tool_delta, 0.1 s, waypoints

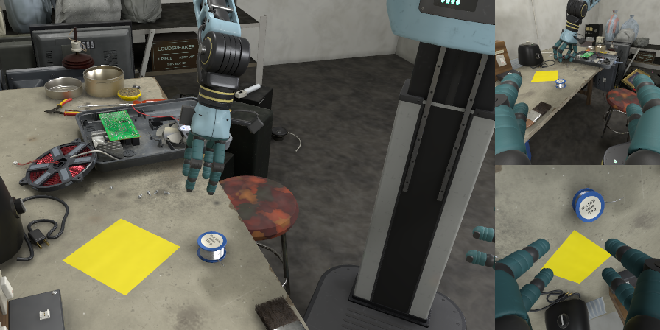R -58 496 748, -17 95 -25, 18 -22 -96, 57, tips 19 -37 131, 19 36 131, -19 36 131, -19 -36 131. L 349 393 522, -79 7 61, 61 0 79, 112, tips 19 66 131, 19 -66 131, -19 -66 131, -19 66 131. Camera 1353, 3 53 85, 100 -6 0

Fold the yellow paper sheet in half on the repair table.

R487510513498495516501t500500500i500500500m500500500r500499500 L500500500500500500500
